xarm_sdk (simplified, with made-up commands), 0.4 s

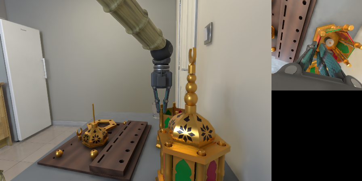R 894 -150 168, 0 0 -100, 90 -43 0, 12. Base. Camera 638 -674 334, 27 95 -16, 96 -28 -3
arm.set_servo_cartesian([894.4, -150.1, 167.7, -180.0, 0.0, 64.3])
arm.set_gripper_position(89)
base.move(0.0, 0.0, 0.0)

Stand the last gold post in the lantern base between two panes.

arm.set_servo_cartesian([893.9, -149.8, 167.3, -180.0, 0.0, 64.3])
arm.set_gripper_position(203)
base.move(0.2, 0.0, 0.0)
